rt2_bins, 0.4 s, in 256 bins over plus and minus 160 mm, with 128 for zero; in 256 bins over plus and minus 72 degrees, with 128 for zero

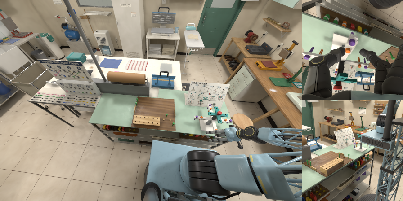R 388 -322 1092, 32 15 -94, -37 93 3, 40, tips 0 -33 176, 30 124 157, 0 31 178, -30 125 157. Base. Camera 12 215 1959, 58 10 -81, 16 -99 0

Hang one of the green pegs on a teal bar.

0 128 128 128 128 128 128 187 128 128 128 128 128 128 128 128 128 128 128 128 128 128 128
